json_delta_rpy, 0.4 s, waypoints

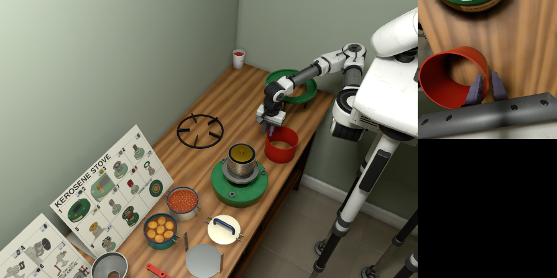R 539 -49 898, 0 0 -100, 100 7 0, 20. Base. Camera 179 1006 2042, 36 -57 -74, -85 -53 -1

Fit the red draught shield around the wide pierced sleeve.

{"arm": {"position": {"x": -0.1, "y": 0.0, "z": -0.2}, "grip": 0.03}}
